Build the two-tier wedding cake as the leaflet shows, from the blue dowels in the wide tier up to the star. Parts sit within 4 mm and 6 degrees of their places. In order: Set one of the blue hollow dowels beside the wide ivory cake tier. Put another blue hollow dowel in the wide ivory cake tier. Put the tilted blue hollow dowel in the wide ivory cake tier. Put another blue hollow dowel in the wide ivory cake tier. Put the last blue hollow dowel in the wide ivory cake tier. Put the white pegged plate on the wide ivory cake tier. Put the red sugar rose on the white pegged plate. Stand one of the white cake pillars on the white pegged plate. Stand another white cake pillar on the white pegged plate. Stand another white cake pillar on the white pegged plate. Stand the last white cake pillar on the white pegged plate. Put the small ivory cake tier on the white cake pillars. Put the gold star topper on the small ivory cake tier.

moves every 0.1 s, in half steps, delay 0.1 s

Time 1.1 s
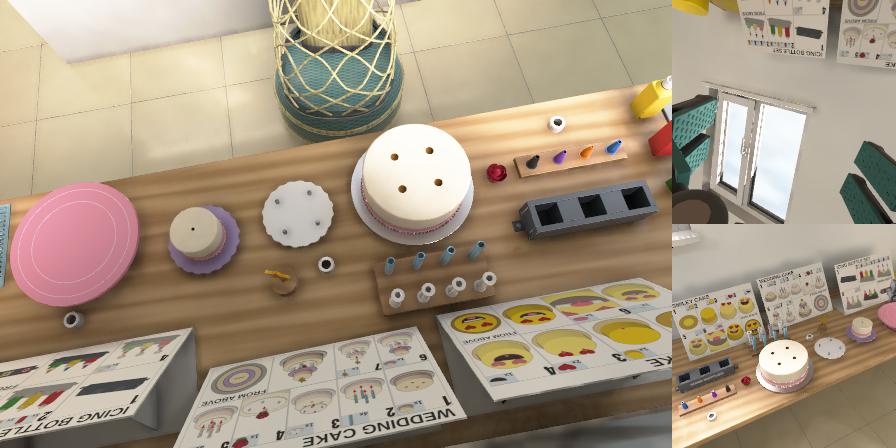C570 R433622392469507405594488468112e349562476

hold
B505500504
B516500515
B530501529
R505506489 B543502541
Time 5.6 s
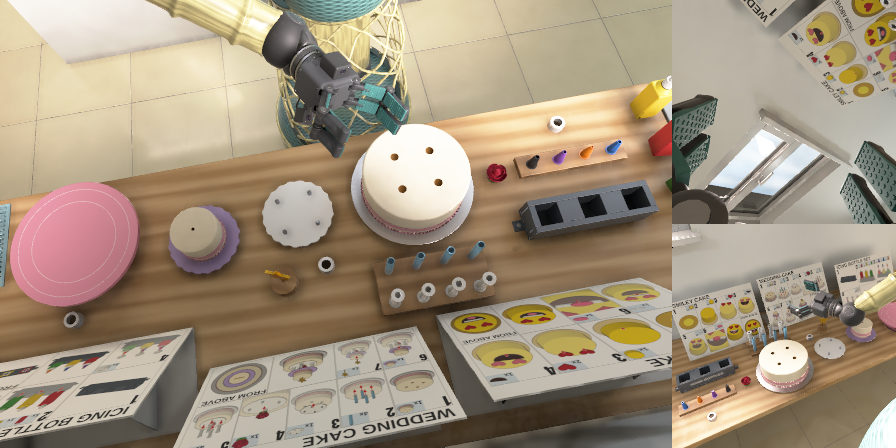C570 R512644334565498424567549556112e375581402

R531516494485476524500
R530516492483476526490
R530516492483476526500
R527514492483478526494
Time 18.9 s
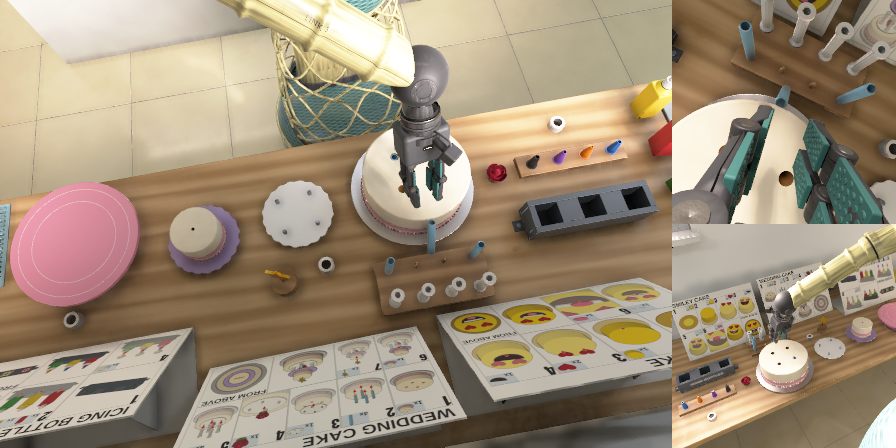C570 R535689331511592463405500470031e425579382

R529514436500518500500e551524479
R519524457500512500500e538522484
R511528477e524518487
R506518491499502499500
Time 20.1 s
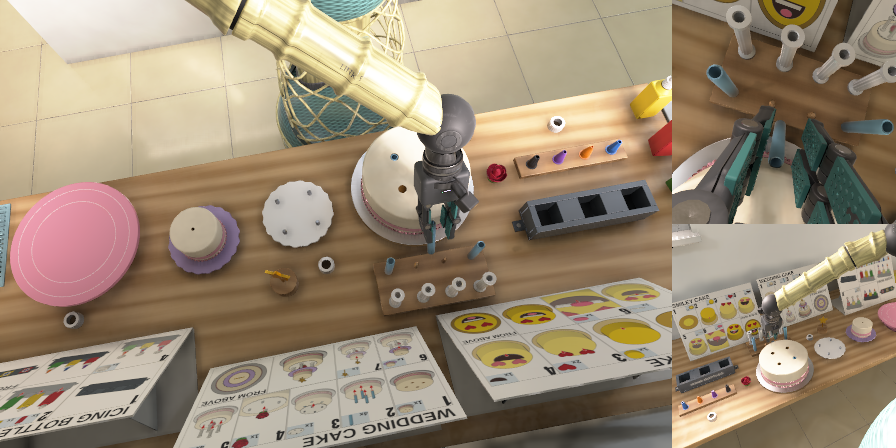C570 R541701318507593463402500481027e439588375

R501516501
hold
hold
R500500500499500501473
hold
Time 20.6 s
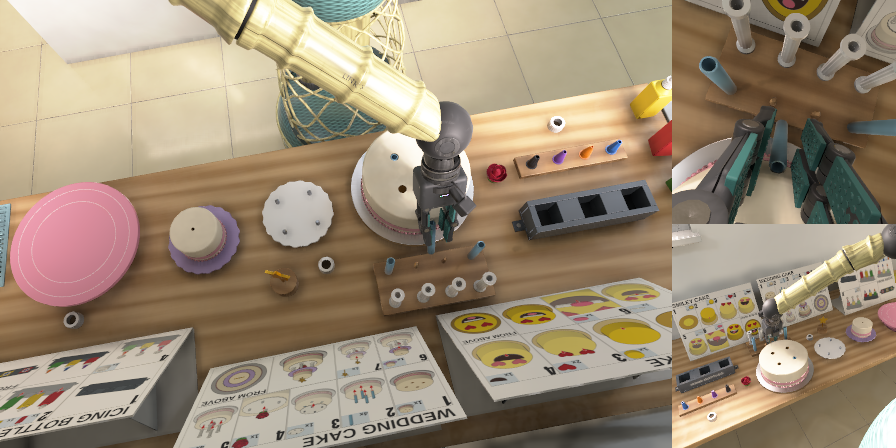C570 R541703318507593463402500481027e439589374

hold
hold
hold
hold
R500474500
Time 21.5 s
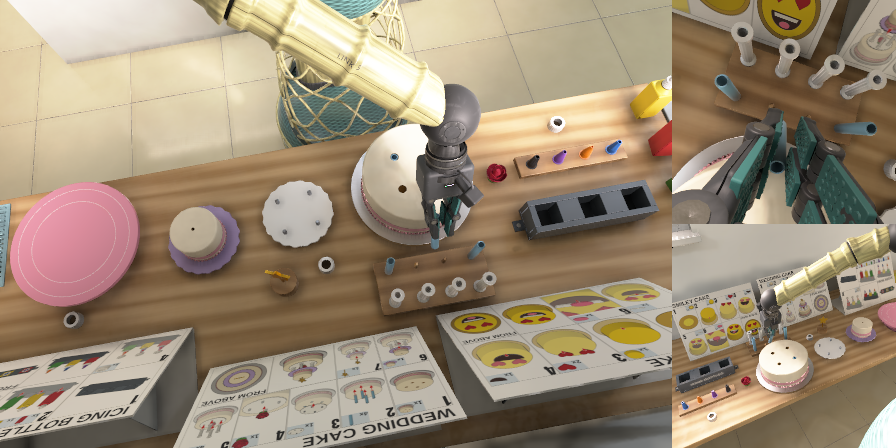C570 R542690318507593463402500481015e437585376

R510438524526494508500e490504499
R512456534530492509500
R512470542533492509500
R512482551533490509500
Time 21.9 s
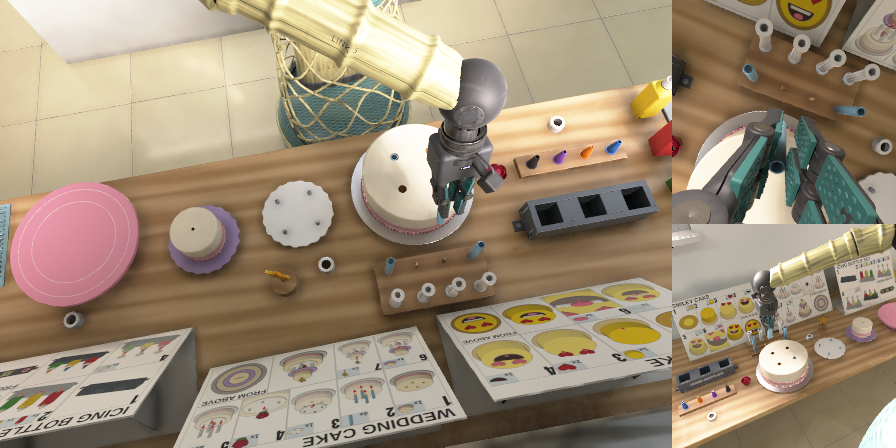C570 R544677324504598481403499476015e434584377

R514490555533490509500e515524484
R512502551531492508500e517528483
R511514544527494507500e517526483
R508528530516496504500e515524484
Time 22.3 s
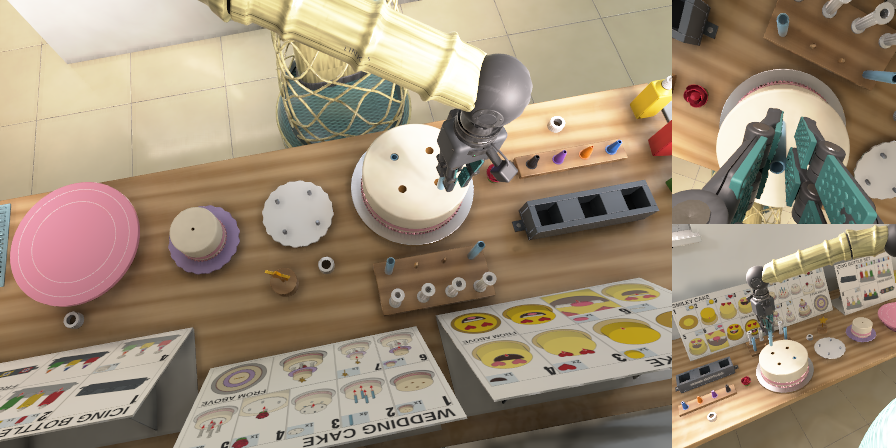C570 R546676336498600506405500468015e438589374

R503534514506498503500e508520489
R500524503e504512493
R500508500e501502499
hold
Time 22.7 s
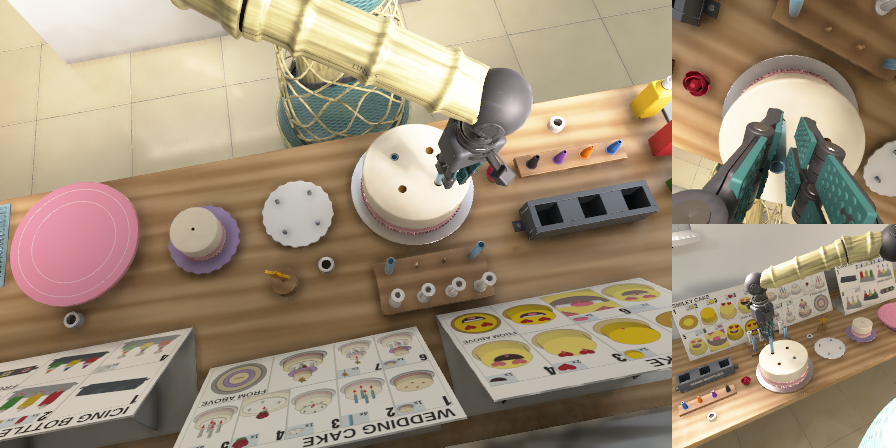C570 R547681338497600508405500468015e439592372

hold
hold
R501504501
R501508504
R501510504
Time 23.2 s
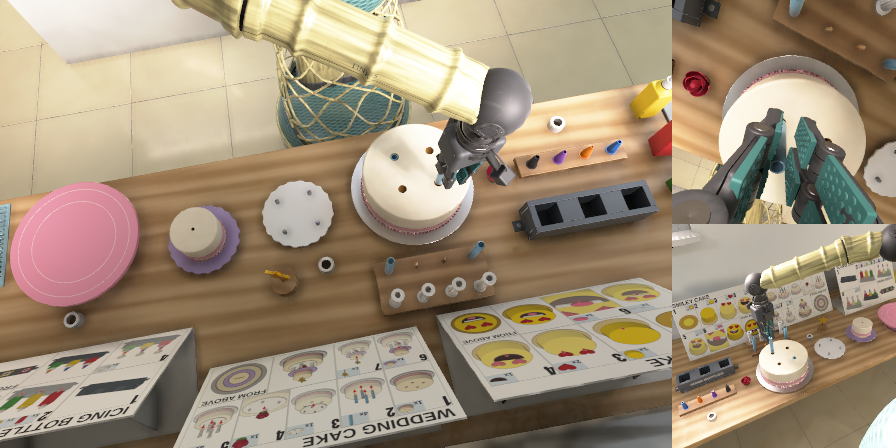C570 R547681338497600508405500468015e439592372

R500510500
R500508500
R500506500
R500504500
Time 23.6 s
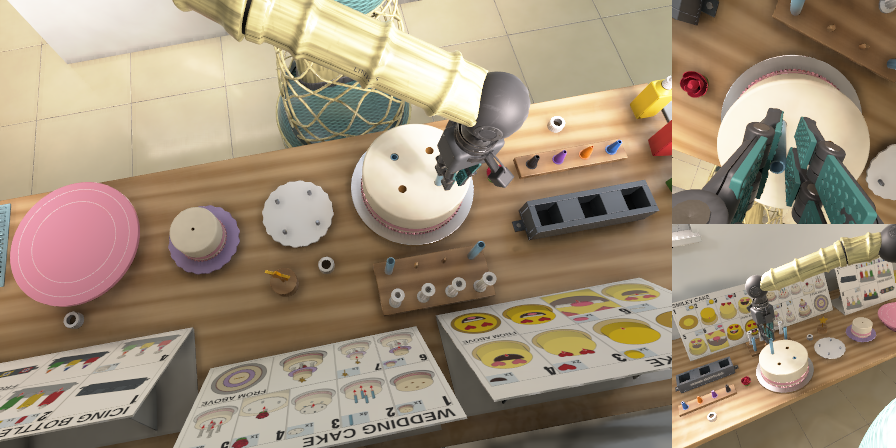C570 R547684338497600508405500467015e440592372

hold
hold
R501520501
R501542501
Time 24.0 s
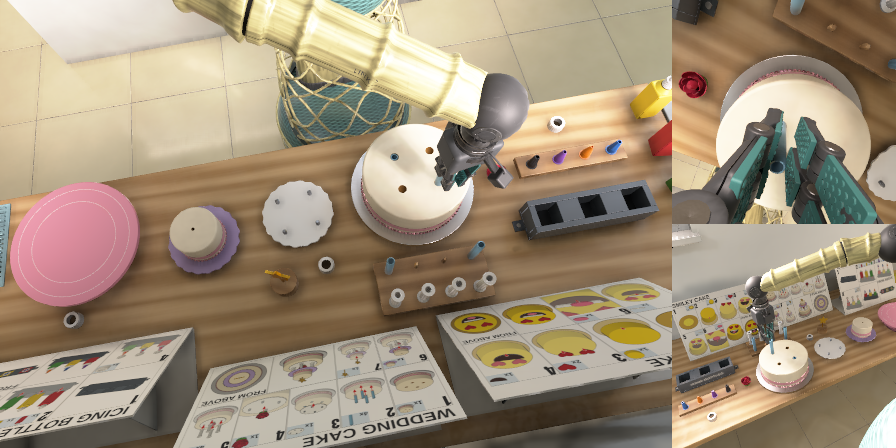C570 R547684338497600508405500468015e440593372

R500556500e505526486
R500556500e504528484
R500546500e503522489
R501532501500500500513
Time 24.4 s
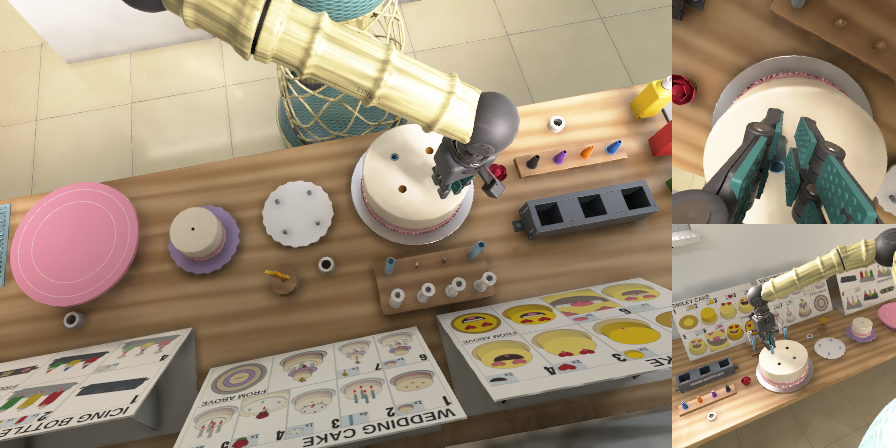C570 R547695338497600508405499468015e441597369

R500516503
hold
R500500500
hold
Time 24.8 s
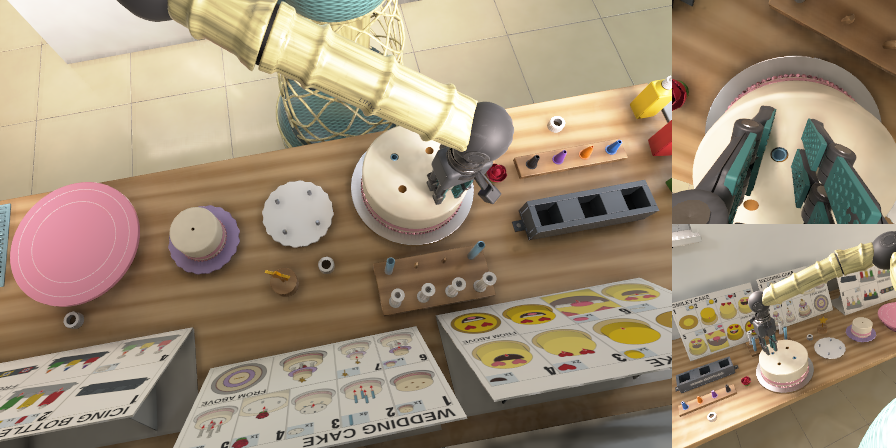C570 R547700339497600508405499468028e442599368

hold
hold
R500480497499498499503
R504458490494496497500
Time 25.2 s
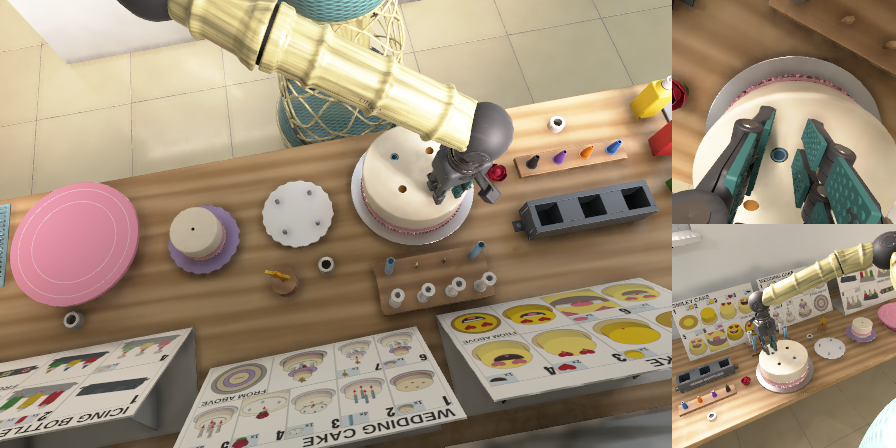C570 R547700338497600508405499468028e442599368

R512452476486492492500e492478511
R521458461479488490500e492484509
R520472456476486488500
R522480457474486486500
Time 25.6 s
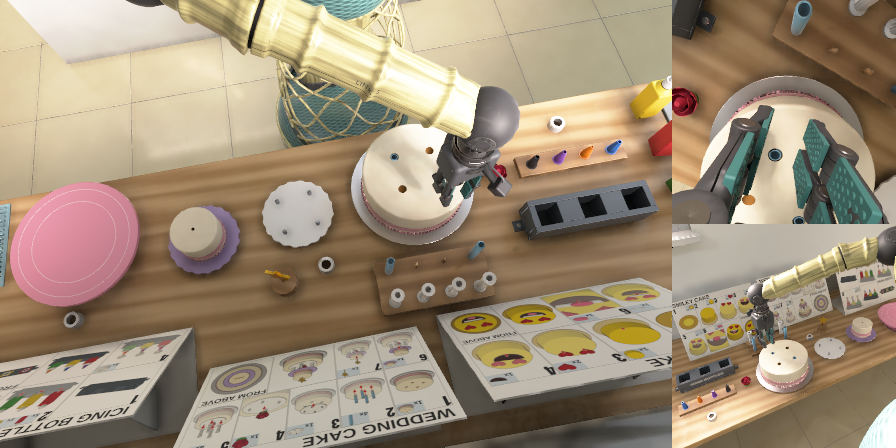C570 R549691333501600499408501462031e440595370

R523482459474486486500
R525482457473486485500
R523486459471484486500e490494504
R522490460473484488500
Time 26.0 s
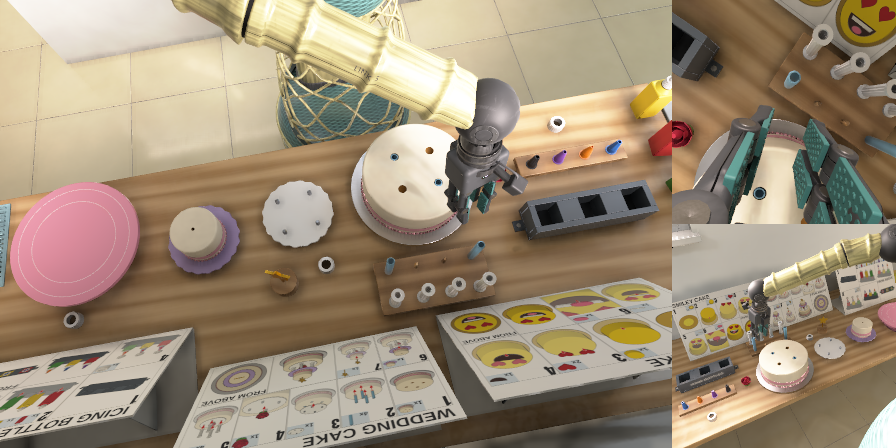C570 R555686322514596478413502451031e438592372

R523498459479488488500
R525508460481490490500
R518524470487494493500
R510530484e508518489
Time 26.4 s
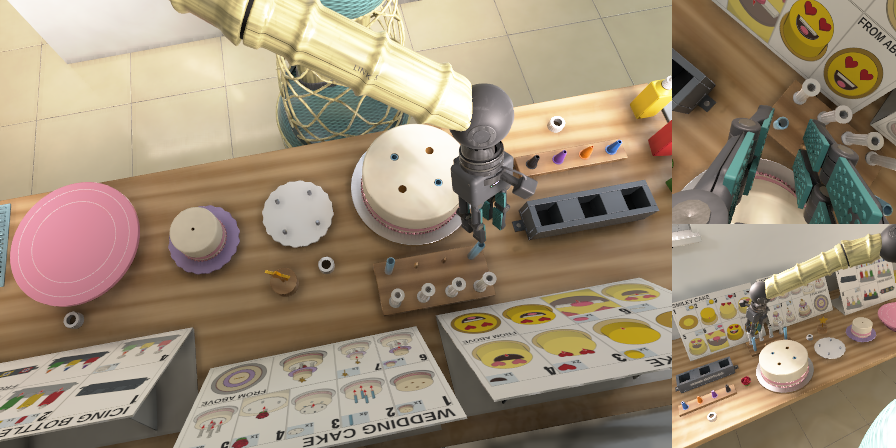C570 R560687313524591465418500443031e440593372

R503522494
R501508499
hold
hold
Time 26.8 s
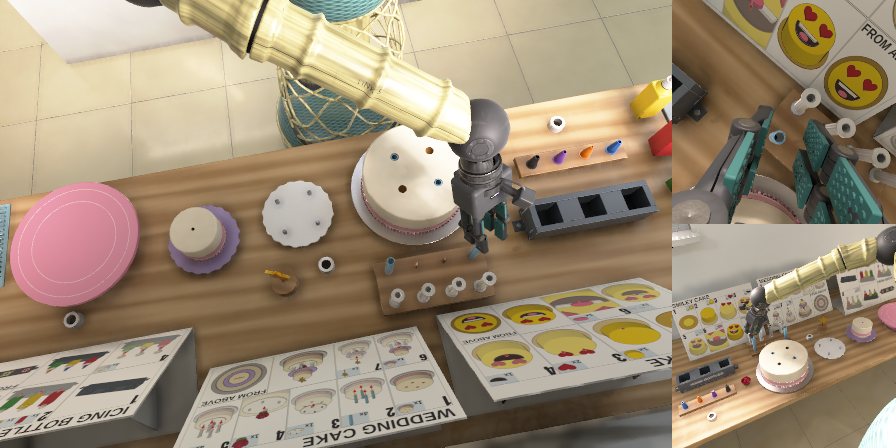C570 R561690312525590464418500443031e441595370

R508518489
R517538477500500500496
R517544480
R510536490e514524488
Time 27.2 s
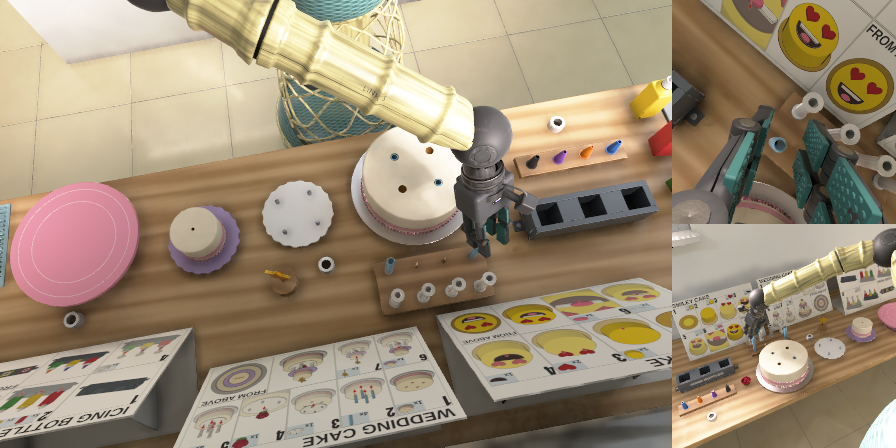C570 R563696309525590464418500443027e445599368

R503518497
hold
hold
R501500501500500500473
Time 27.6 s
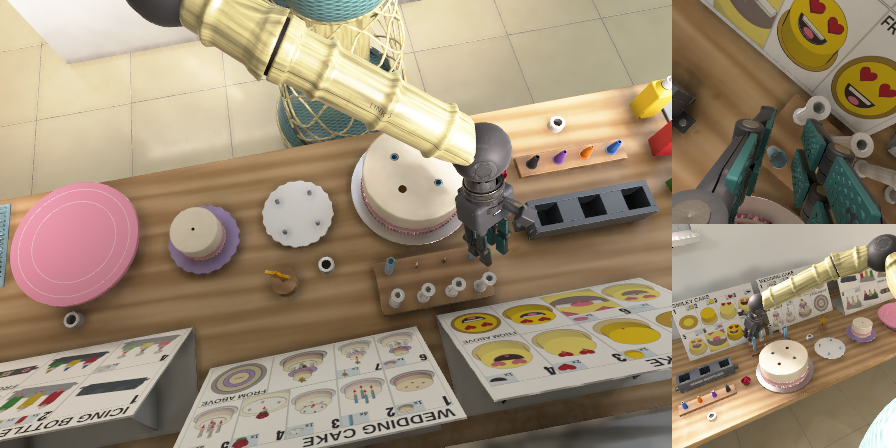C570 R564700308525590464418500443027e445601368

hold
hold
hold
hold
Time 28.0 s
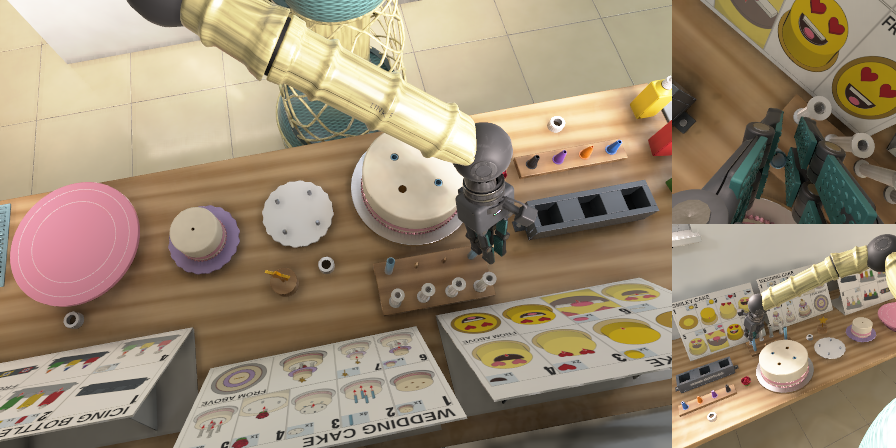C570 R564700308525590464418500443015e445601367

hold
R500472500
R500444503
R493426519500498500500e478466517
R485422538e465460522
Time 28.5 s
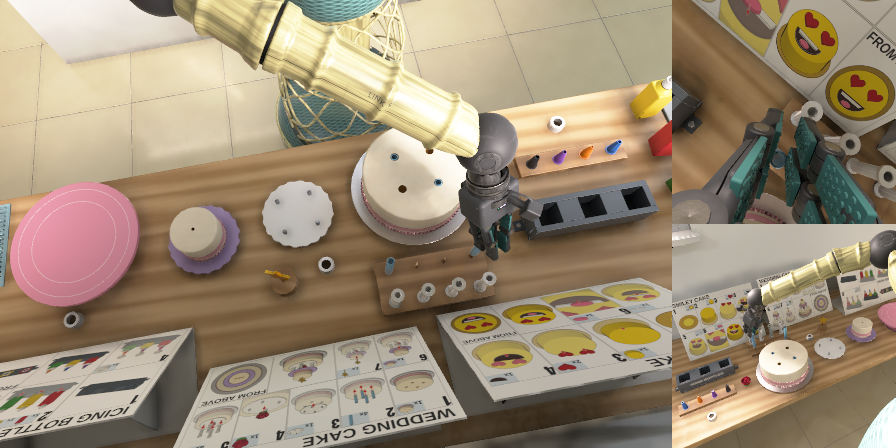C570 R564689310525590464418500442015e443596370

R478428557500498500500e458452526
R473440571501496501500e455450529
R469454581501496501500e454454530
R466464587501496501500e452458532
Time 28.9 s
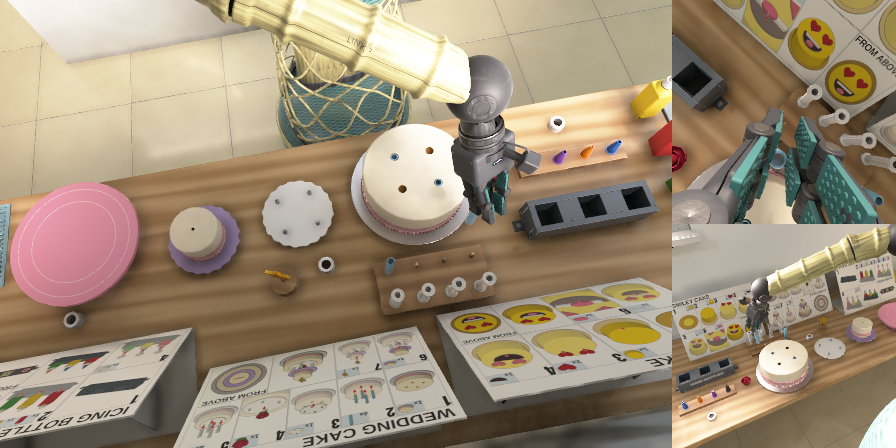C570 R558676325526590464420500440015e433585377

R466474590501496501500e455462532
R466482593503496500500e457464530
R465488594503496500500e458468529
R466494593501496501500e461472529
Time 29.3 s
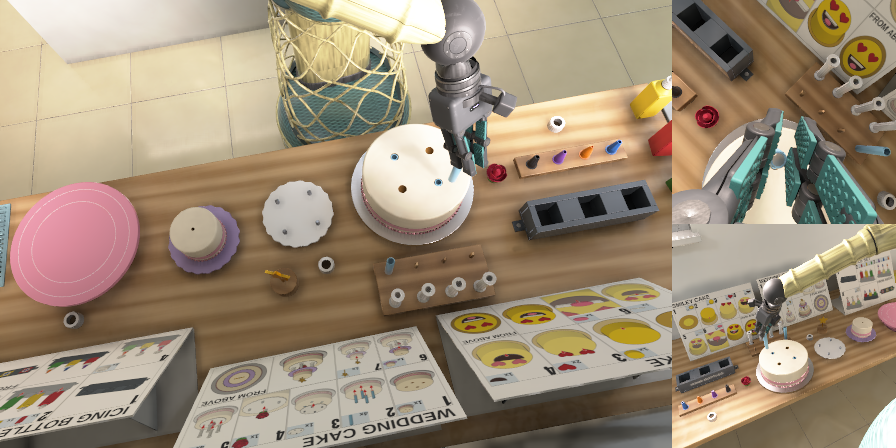C570 R550671345527590465421500438015e423576384

R469506584501496501500e469480523
R473518571e478486517
R484530543503498500500
R495536517
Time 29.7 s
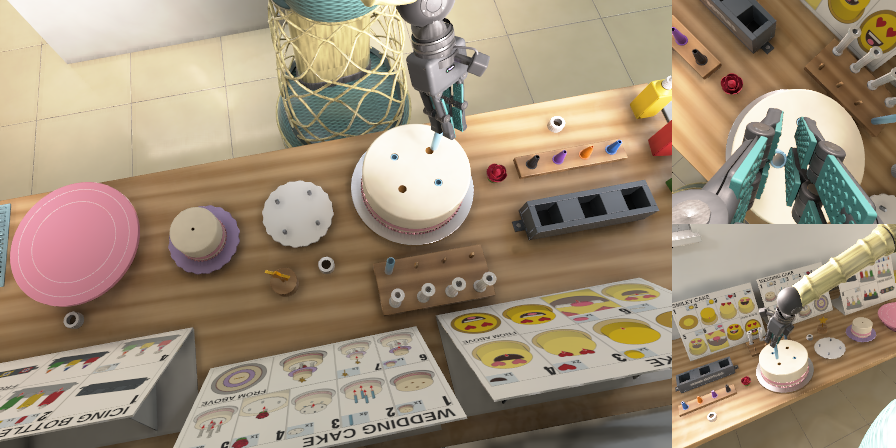C570 R544673359528590466423500437015e419573388

R500526503
hold
hold
hold
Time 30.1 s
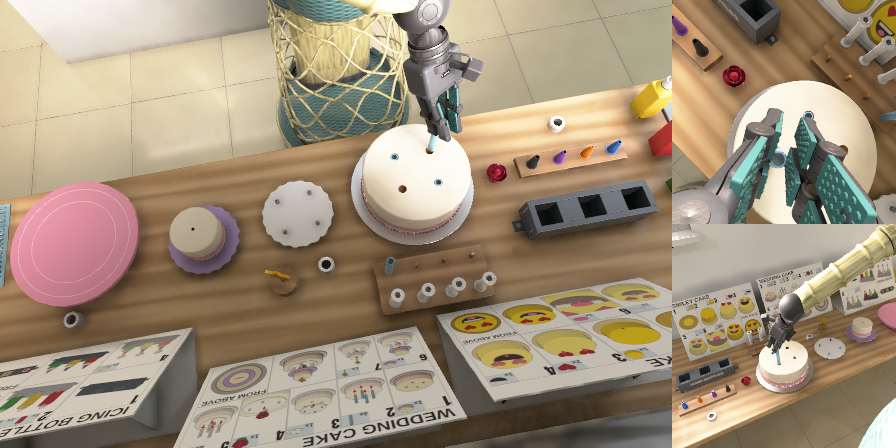C570 R544678360528590467423500436015e419574387

hold
R499504499
R497508500
R497510500
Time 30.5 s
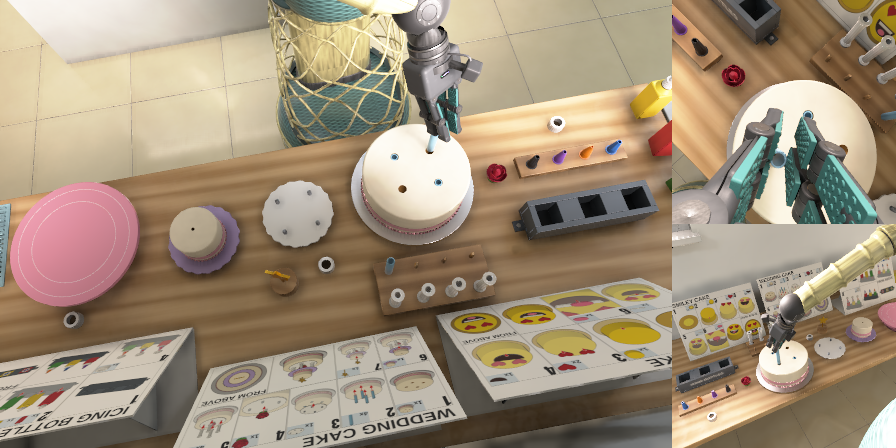C570 R544678360528590467423500436015e419574387

R500510500
R501508501
R501506501
hold
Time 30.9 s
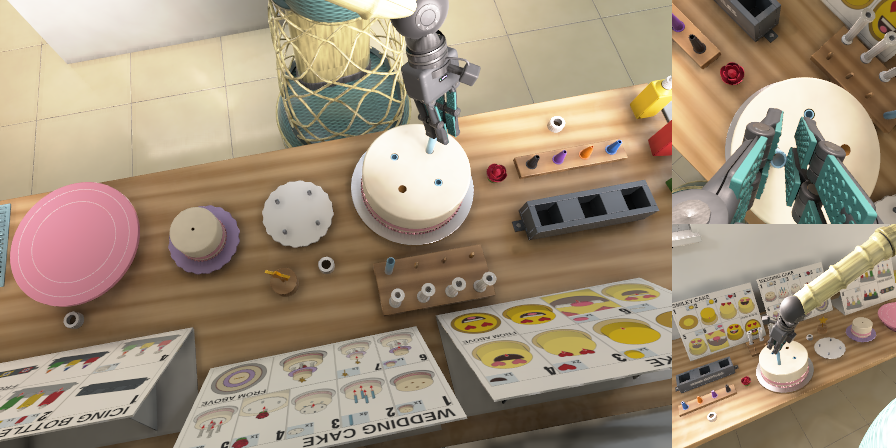C570 R544681360528590467423500436015e420574386

hold
hold
R500522500e507510490
R500546500e515518481
R500562500e521522478
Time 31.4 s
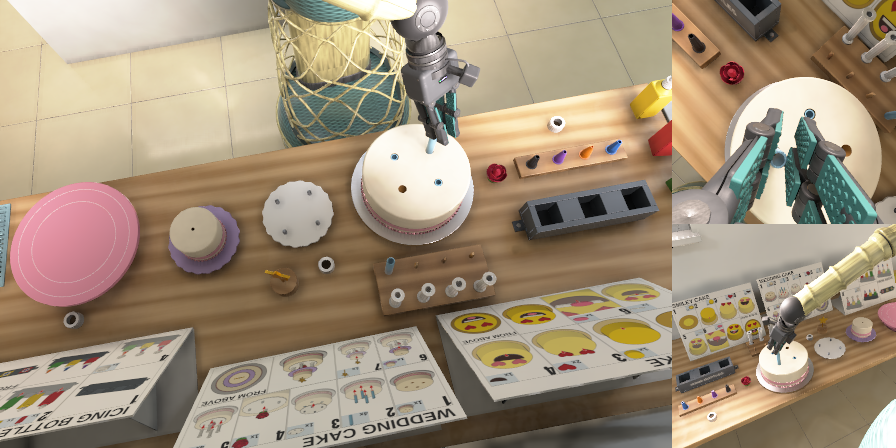C570 R543682360528590467423500436015e420575385

R501564501e524524478
R501552501e520520483
R500538503500500500513e513516487
R500520503
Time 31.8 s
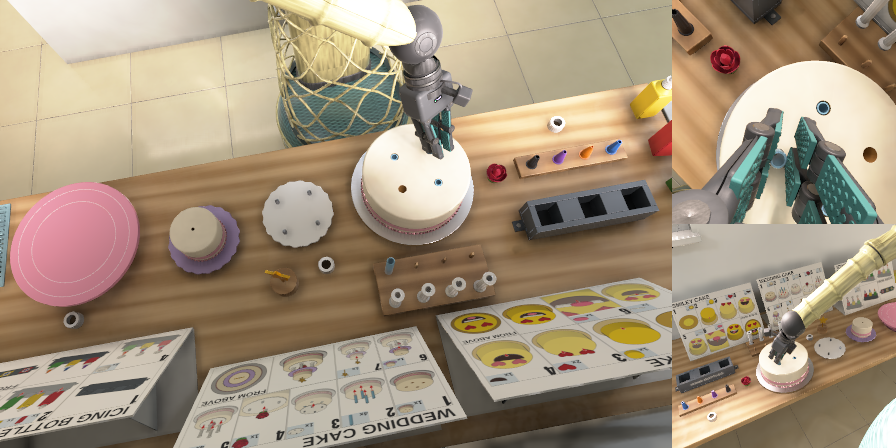C570 R544695360528590466423500436015e425580381

hold
R500500500
hold
hold
hold
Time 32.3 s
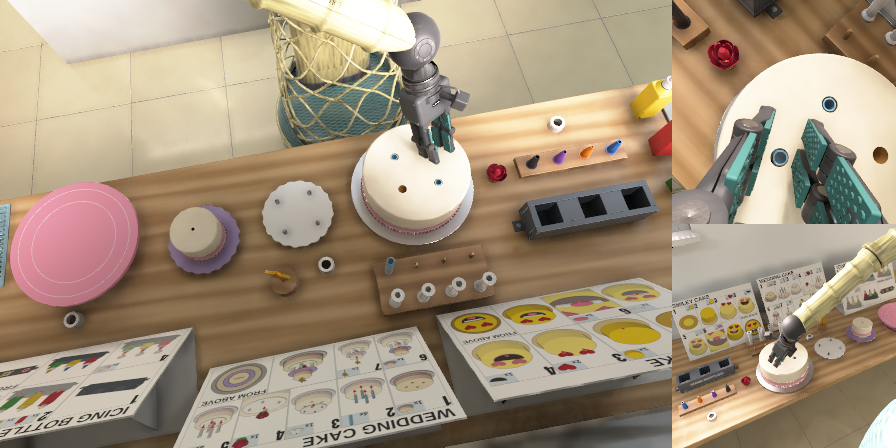C570 R543698360528590467423500436028e426581380

R494476492500502500503
R485452478500504500500
R472450451500506500500e458492512
R460464423500508500500e451508502
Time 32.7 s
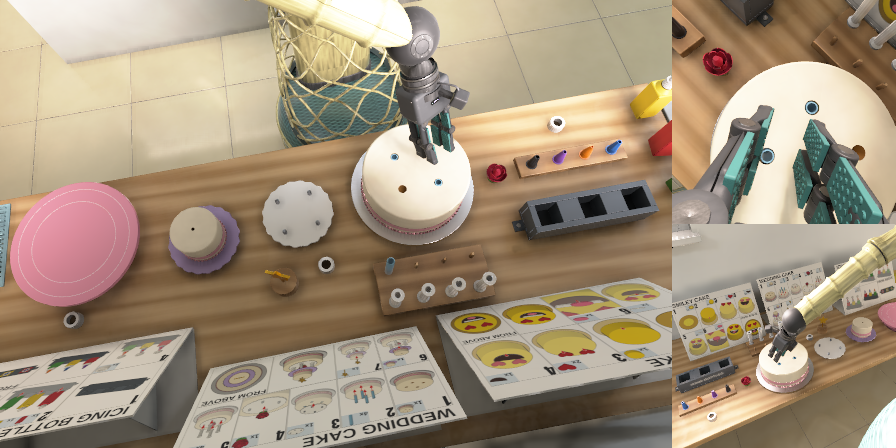C570 R541691356527590466422500438031e423579382

R457478406500512500500e456514499
R456482405500516500500e466516498
R456484407499518501500e473514496
R456486407499516501500e477516495
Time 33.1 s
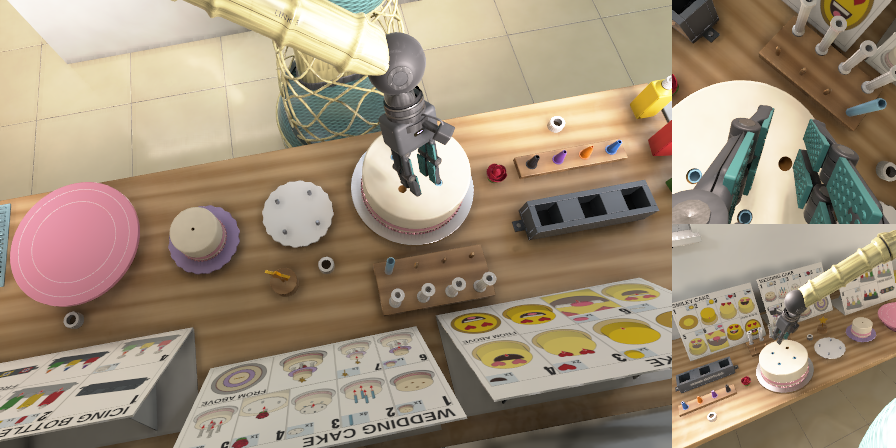C570 R530686333523590463415500448031e411582382

R455490406499516501500e483516495
R456492405499518501500e489516492
R462500413500514500500e494520489
R469514423500508500500e497524486
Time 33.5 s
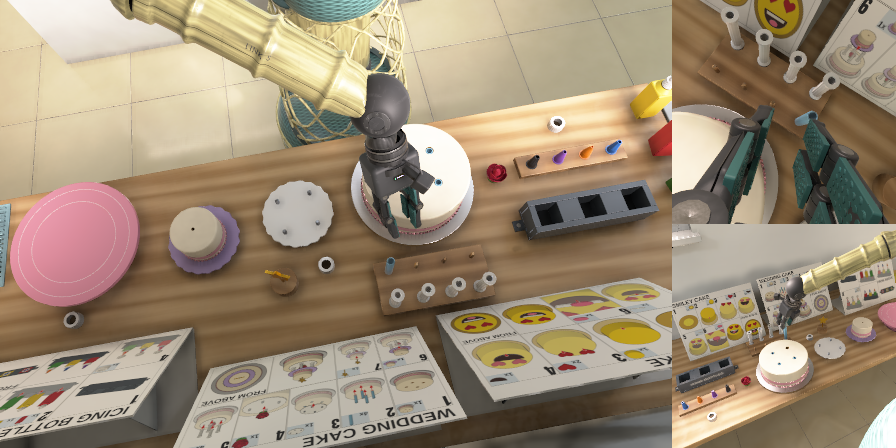C570 R522684315518590461410500457031e408586381

R482528449499504501500e505524483
R497534475
R504522493
hold
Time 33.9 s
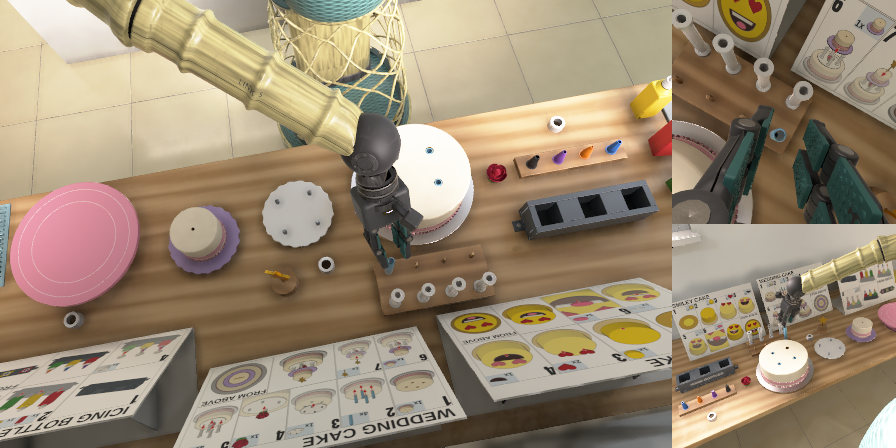C570 R519690305517591461409500459031e409591377

R500498503
hold
R501504499
R508518486
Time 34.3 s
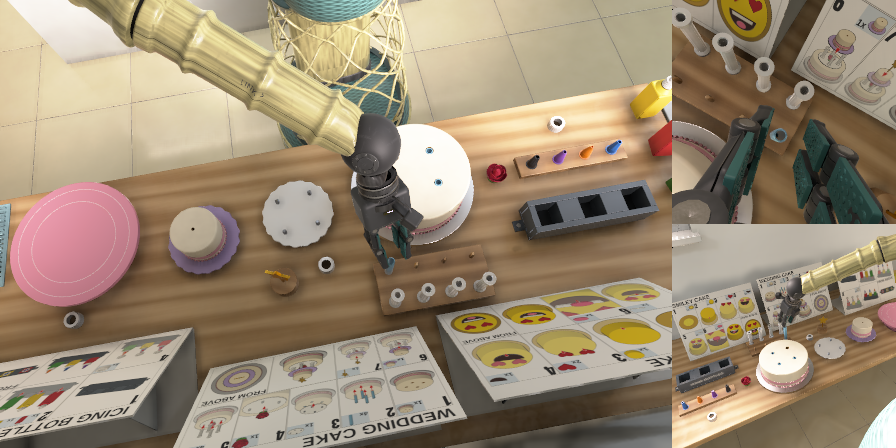C570 R519691305517590461409500459031e409591377

R512534473500502500496
R511542477e519526480
R507538487
R501520496
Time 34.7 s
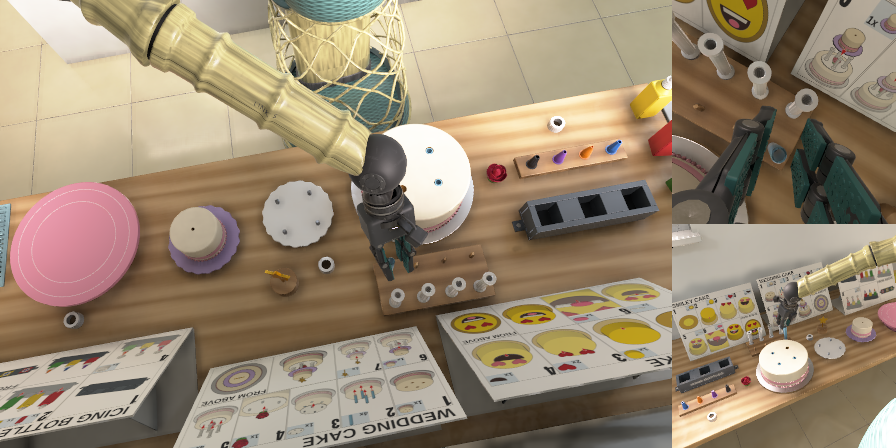C570 R521699300516591461408500460027e414596373

R500506500
hold
R501498501500498500473
hold
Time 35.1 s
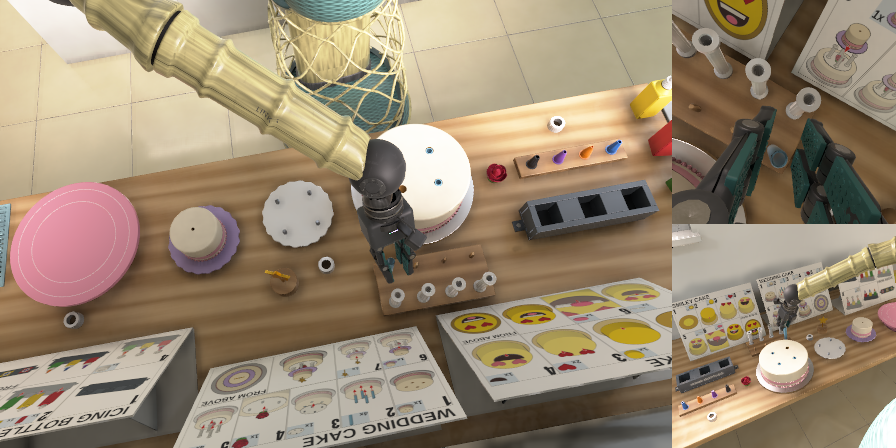C570 R521700300517590461408500460027e414596373

R500500500500500500500
hold
hold
hold
R500470500
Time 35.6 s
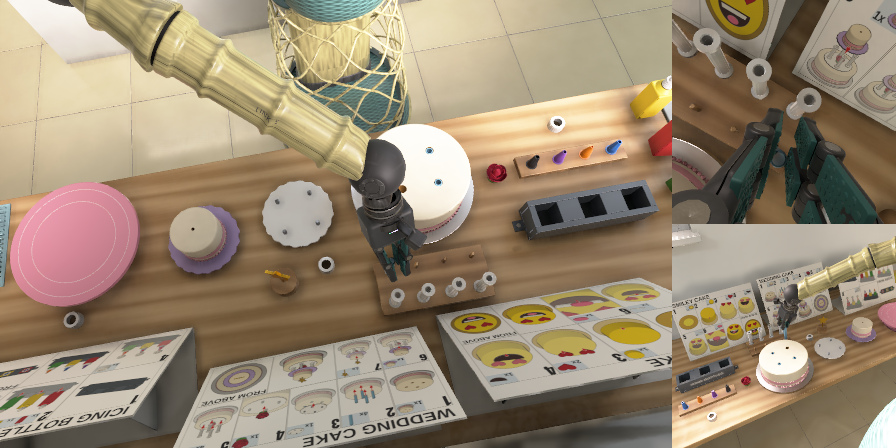C570 R521700300517590461408500460015e414596373

R501440504e489476517
R509420525500498500500e483468523
R512418548500496500500e484460529
R518428570500494500500e484456531
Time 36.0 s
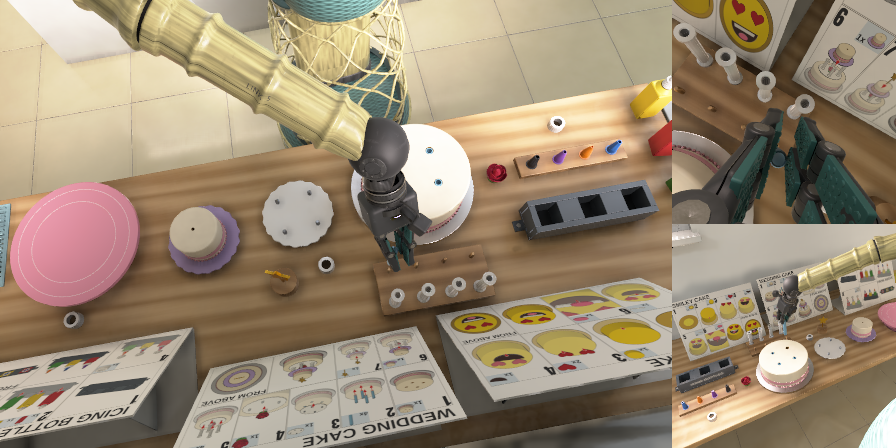C570 R522686304518590461409500459015e412592376

R521442584500492500500e485458533
R521456593501490501500e486462531
R520468600503490500500e489466528
R517484600503492500500e491470524
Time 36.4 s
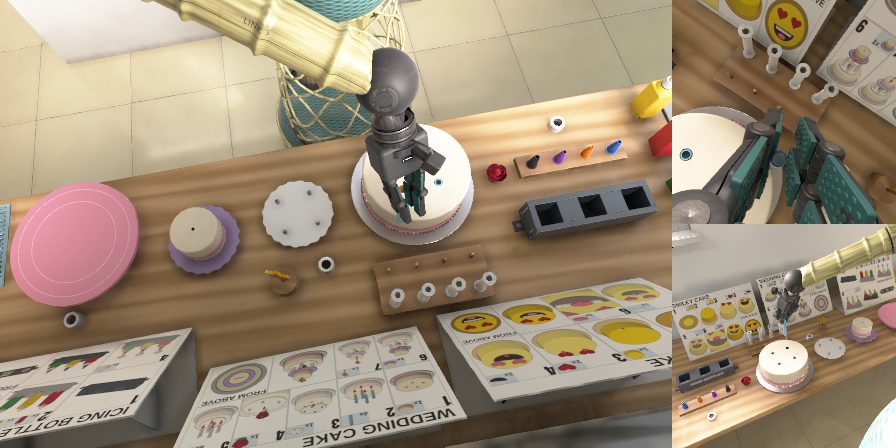C570 R526674323520590462412500453015e408582383

R514496589501492501500e496478518
R509518554500494500500
R505536521
R503528503
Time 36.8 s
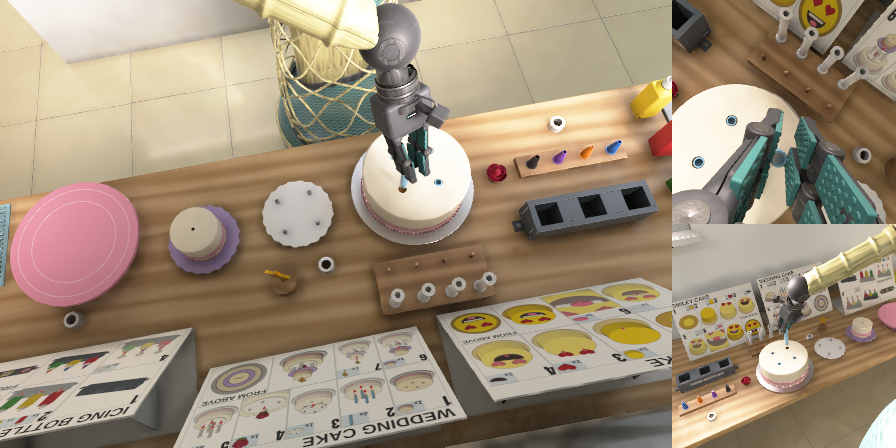C570 R528676338522590462414500449015e408577387

R500510500
hold
hold
R500502500
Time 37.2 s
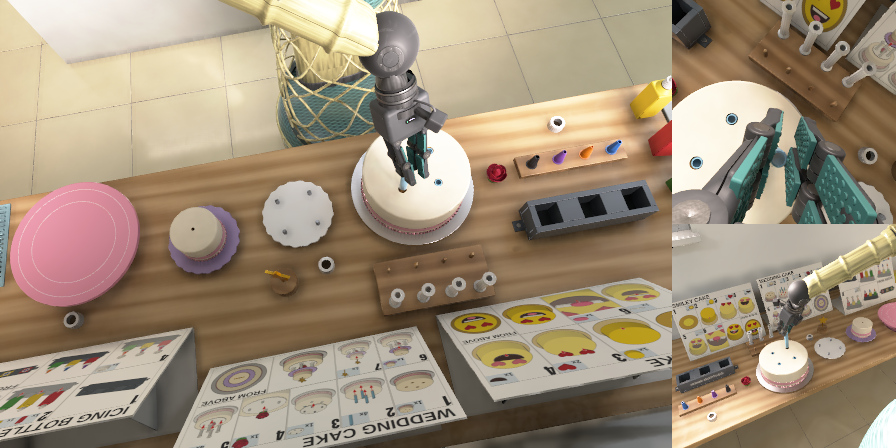C570 R528678338522590463414500449015e408578387

R500504500
R500506500
R500506500
R500508500
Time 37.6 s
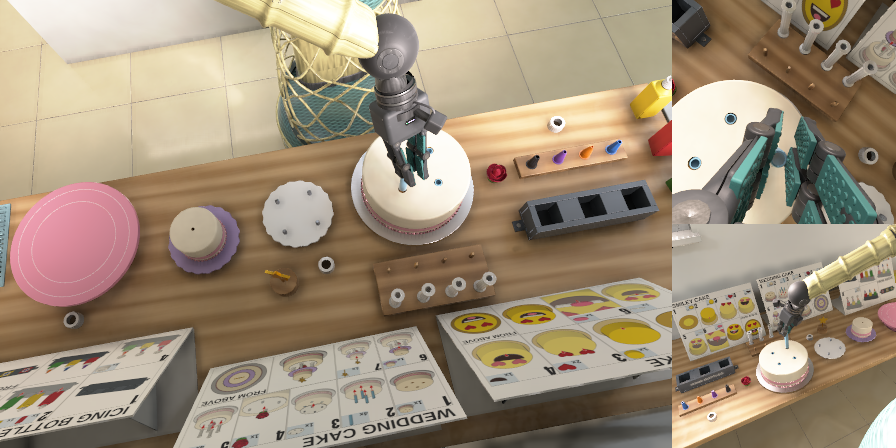C570 R528679338522590463414500449015e408578386

R501508501
R501506501
hold
hold
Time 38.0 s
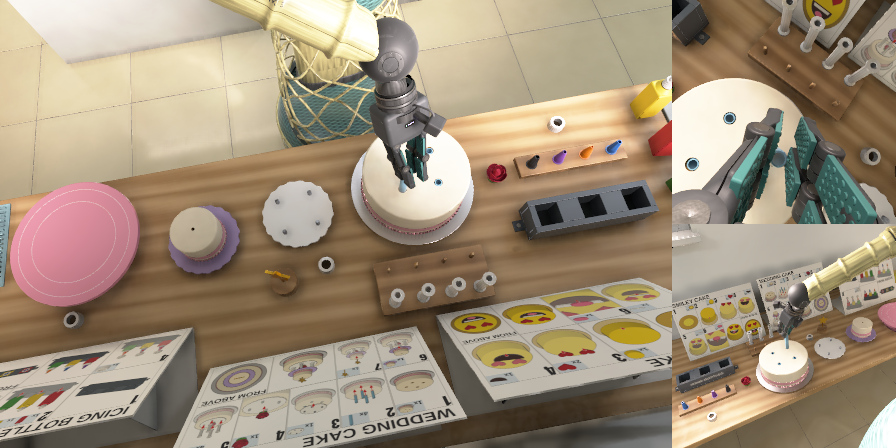C570 R528680338522590463414500449015e409578386

R500500500
hold
R500504500
R500522503e501512490
R500544503
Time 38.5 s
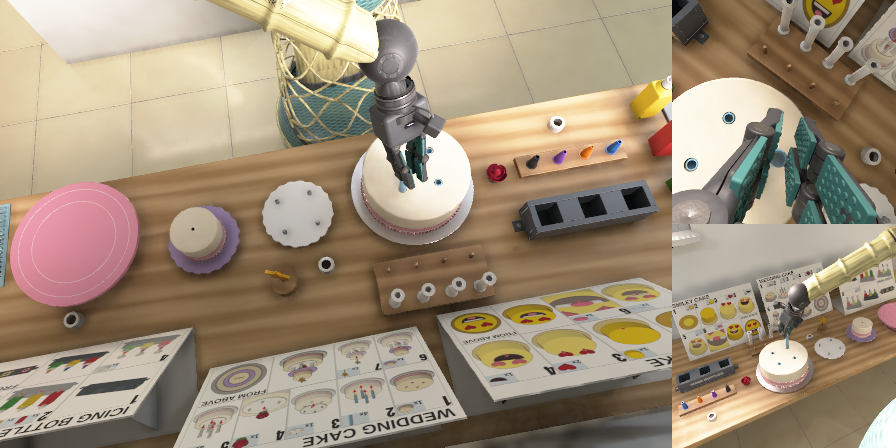C570 R528681338522590463414500449015e409578386

R501558499
R501562499
R500552500e512522481
R499538501500500500513
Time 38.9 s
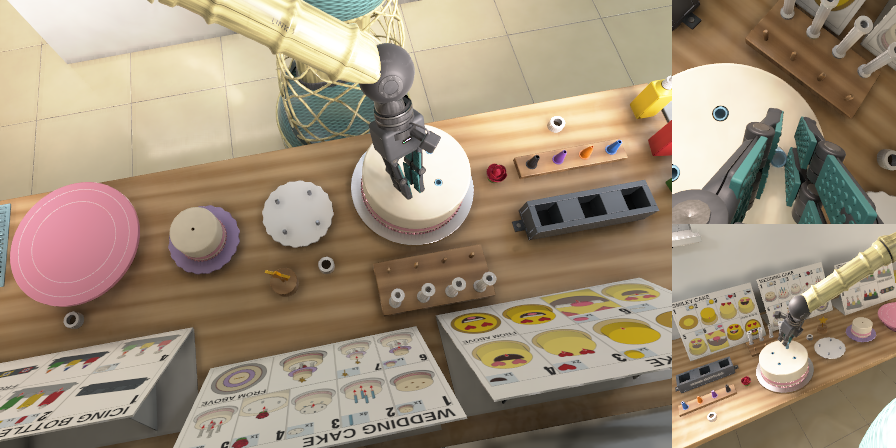C570 R528695338522590463414500449015e413583381

R499520501
hold
R501500501
hold
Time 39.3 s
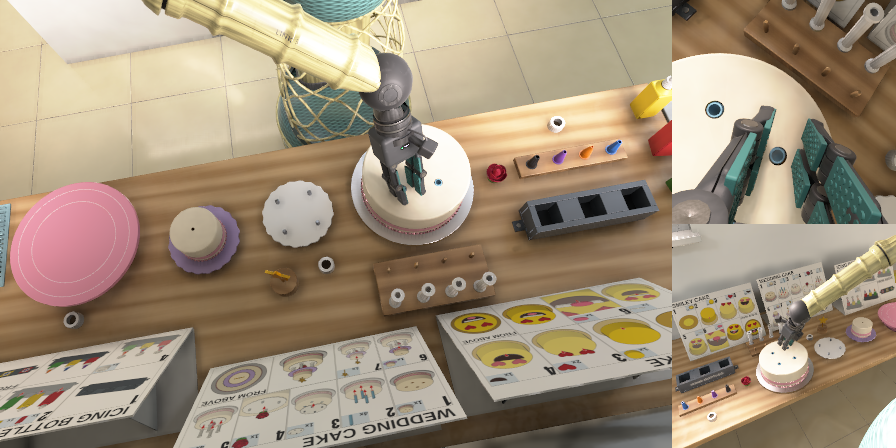C570 R528698338522590463414500449028e413585380

hold
hold
hold
R489476506500502500505
R470458510500504500517
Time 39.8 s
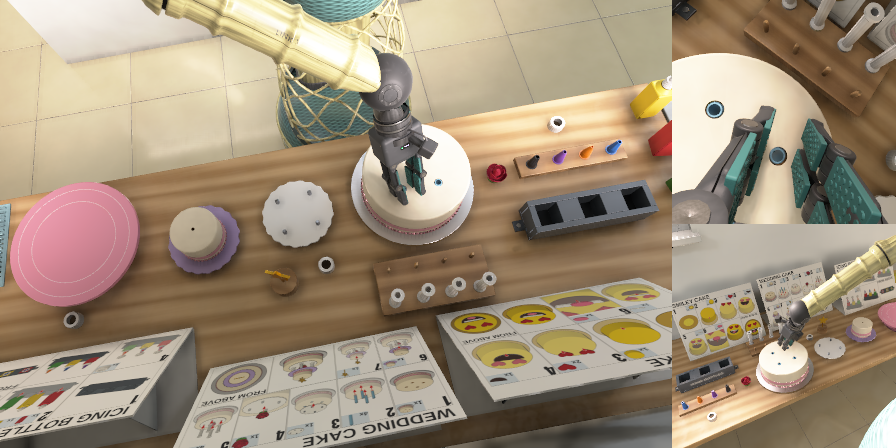C570 R528698338522590463414500449028e413585380

R437470517500506500500e434488528
R408498517501510501516e416504527
R396512516503512500500e411508531
R396514516503514500519e411508534
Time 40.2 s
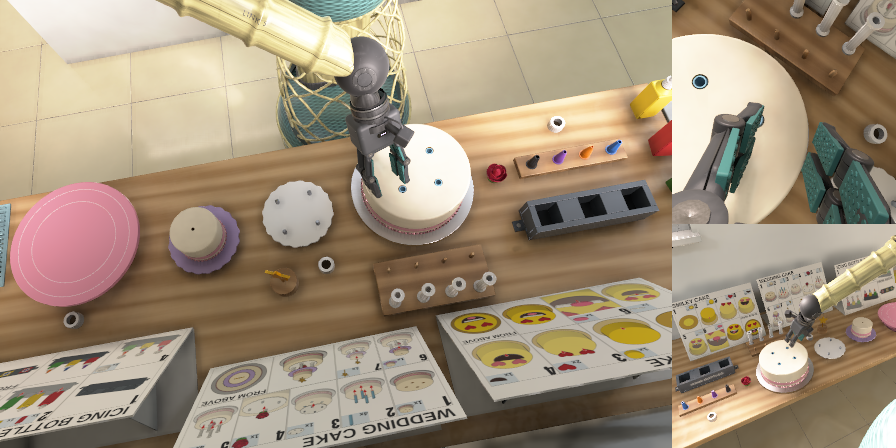C570 R512693341520590462411500454061e395583388

R396514519503516503500e414512534
R396516519503516503522e416516538
R396518516503516503500e417520540
R398518516501518501513e419524541
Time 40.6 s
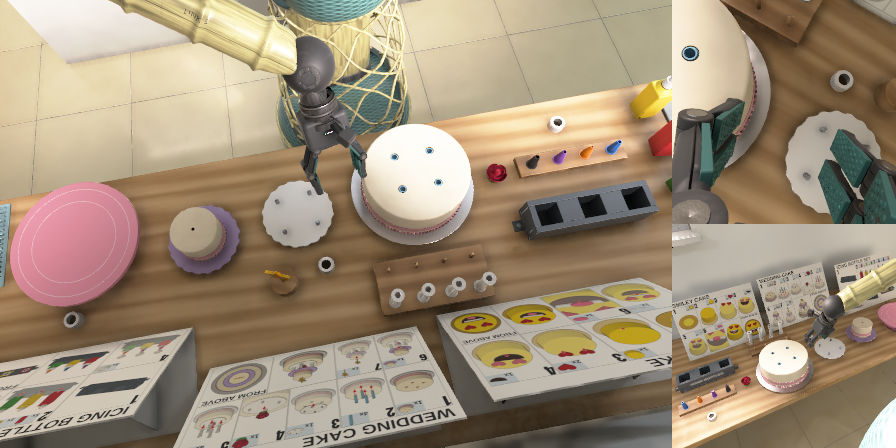C570 R491696345516591462407500463087e380585394

R407526513501514501500e423530537
R421534507501508501500e437534528
R453542499e469528506
R483542495e498520487
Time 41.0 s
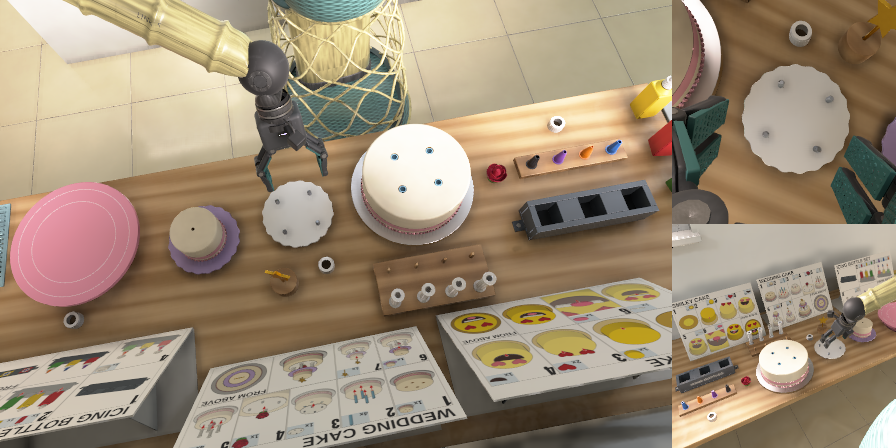C570 R469703347512591461404501473099e362594402

R500524494500502503500e508508486
R501506499e506502494
Re503498500
hold
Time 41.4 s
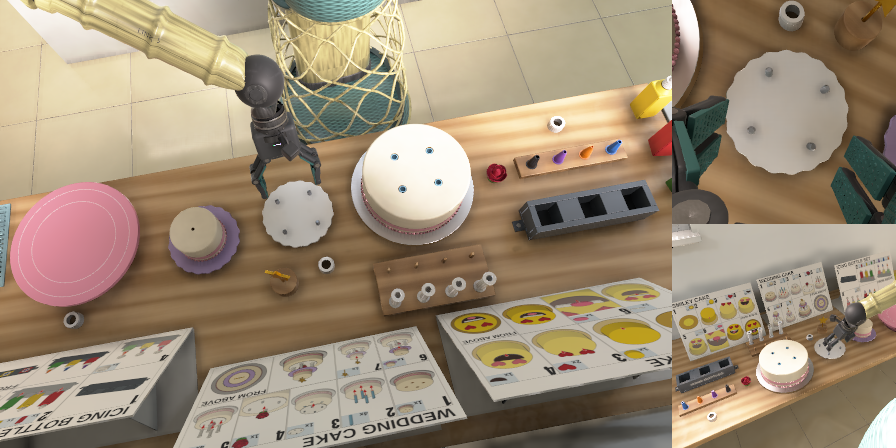C570 R469707346511592461404500474099e363595400

hold
hold
hold
R503500500
